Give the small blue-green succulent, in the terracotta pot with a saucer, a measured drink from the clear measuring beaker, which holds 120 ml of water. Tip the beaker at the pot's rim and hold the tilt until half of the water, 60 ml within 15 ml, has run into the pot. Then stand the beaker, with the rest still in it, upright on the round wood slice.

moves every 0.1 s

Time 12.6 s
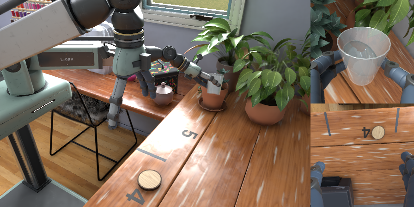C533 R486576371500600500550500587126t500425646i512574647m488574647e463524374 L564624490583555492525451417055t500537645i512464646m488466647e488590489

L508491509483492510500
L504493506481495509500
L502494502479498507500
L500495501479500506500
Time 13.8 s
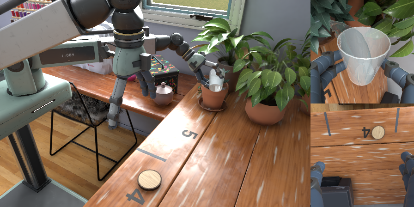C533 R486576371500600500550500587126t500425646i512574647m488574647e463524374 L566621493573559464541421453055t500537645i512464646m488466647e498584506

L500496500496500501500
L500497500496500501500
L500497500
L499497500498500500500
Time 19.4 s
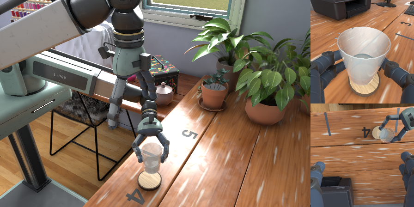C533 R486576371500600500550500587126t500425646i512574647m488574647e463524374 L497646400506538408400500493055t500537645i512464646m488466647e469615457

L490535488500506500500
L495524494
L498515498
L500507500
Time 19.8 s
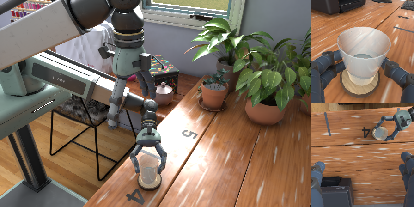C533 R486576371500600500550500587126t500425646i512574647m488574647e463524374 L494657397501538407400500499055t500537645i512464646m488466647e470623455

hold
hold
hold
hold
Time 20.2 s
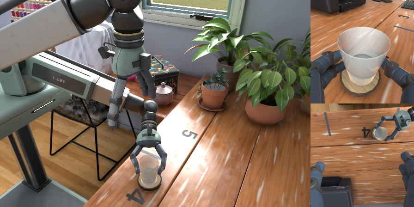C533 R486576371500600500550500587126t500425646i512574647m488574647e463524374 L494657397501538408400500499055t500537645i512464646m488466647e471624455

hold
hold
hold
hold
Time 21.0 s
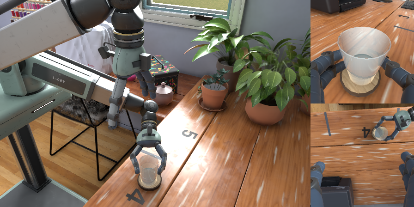C533 R486576371500600500550500587126t500425646i512574647m488574647e463524374 L494657397501538408400500499059t500539646i512463647m488464647e471624455

Lt500510500i500489500m500488500
Lt500523500i500477500m500476500
Lt500520500i500480500
hold
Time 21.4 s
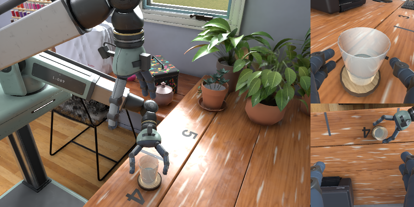C533 R486576371500600500550500587126t500425646i512574647m488574647e463524374 L494657397501538408400500499099t500559646i512443647m488443647e471624455

Lt500504499
hold
hold
hold
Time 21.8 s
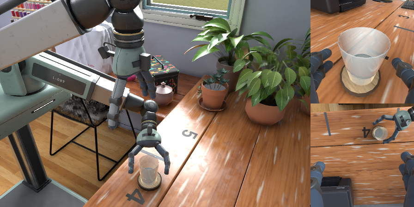C533 R486576371500600500550500587126t500425646i512574647m488574647e463524374 L494657397501538408400500499103t500561645i512440647m488440647e471624455

hold
hold
L499499503
L499497507
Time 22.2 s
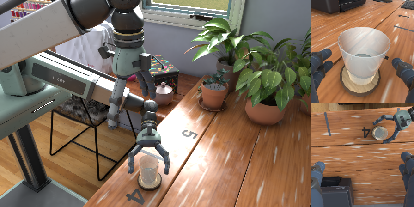C533 R486576371500600500550500587126t500425646i512574647m488574647e463524374 L494657397501538408400500499104t500561645i512440647m488440647e471624455

L499493516
L499488526
L499481534
L499473539
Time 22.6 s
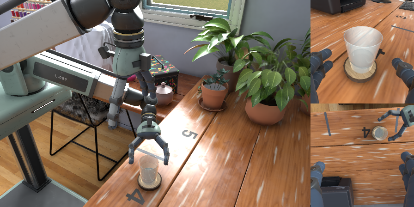C533 R486576371500600500550500587126t500425646i512574647m488574647e463524374 L494653406502538408400500498104t500561645i512440647m488440647e470621461

L499466537
L499461532
L499463523
L500470515
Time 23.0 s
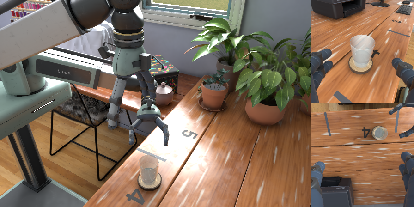C533 R486576371500600500550500587126t500425646i512574647m488574647e463524374 L494641417502538408400500498104t500561645i512440647m488440647e469611470

L500480509
hold
hold
hold
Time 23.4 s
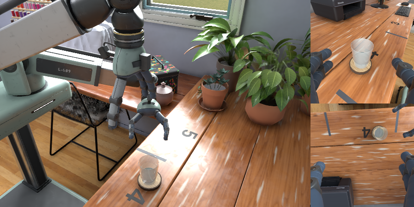C533 R486576371500600500550500587126t500425646i512574647m488574647e463524374 L494637418501538408400500499104t500561645i512440647m488440647e469607472

hold
hold
hold
hold
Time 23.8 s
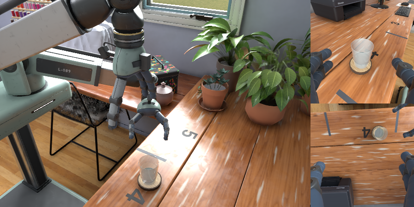C533 R486576371500600500550500587126t500425646i512574647m488574647e463524374 L494637418501538408400500499104t500561645i512440647m488440647e469607472

hold
hold
hold
hold
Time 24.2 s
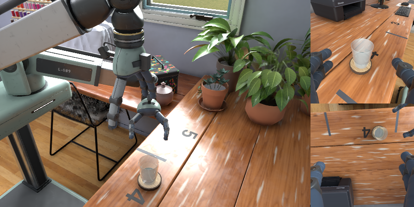C533 R486576371500600500550500587126t500425646i512574647m488574647e463524374 L494637418501538408400500499104t500561645i512440647m488440647e469607472

hold
hold
hold
hold
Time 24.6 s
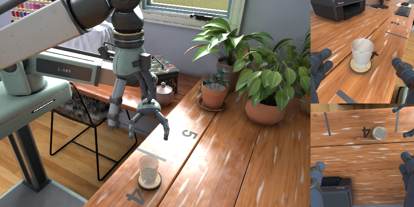C533 R486576371500600500550500587126t500425646i512574647m488574647e463524374 L494637418501538408400500499104t500561645i512440647m488440647e469607472

done
